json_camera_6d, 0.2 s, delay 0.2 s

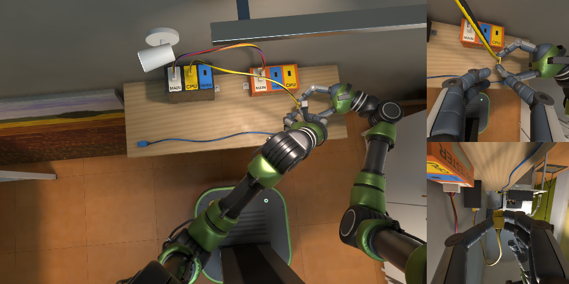R 268 -111 996, -96 15 25, 16 99 1, 13, tips 0 -14 144, 12 17 146, -12 15 146. L 252 -68 924, 12 -38 92, 98 -9 -17, 25, tips 0 22 146, 12 -20 146, -12 -20 147. Base. Camera 1952, 0 -13 -99
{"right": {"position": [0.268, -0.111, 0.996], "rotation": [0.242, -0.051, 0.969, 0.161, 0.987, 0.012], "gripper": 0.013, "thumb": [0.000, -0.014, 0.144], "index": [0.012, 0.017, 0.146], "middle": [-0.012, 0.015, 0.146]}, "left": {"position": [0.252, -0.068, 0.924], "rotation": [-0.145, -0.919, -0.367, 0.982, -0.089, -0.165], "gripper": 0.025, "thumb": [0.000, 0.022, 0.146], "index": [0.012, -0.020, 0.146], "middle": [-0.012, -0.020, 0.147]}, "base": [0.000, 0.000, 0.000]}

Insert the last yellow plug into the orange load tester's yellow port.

{"right": {"position": [0.268, -0.111, 0.996], "rotation": [0.243, -0.051, 0.969, 0.161, 0.987, 0.012], "gripper": 0.000, "thumb": [0.000, 0.007, 0.134], "index": [0.012, -0.004, 0.137], "middle": [-0.012, -0.005, 0.137]}, "left": {"position": [0.255, -0.102, 0.975], "rotation": [-0.116, -0.908, -0.403, 0.981, -0.041, -0.190], "gripper": 0.025, "thumb": [0.000, 0.022, 0.146], "index": [0.012, -0.021, 0.147], "middle": [-0.012, -0.020, 0.147]}, "base": [0.000, 0.000, 0.000]}
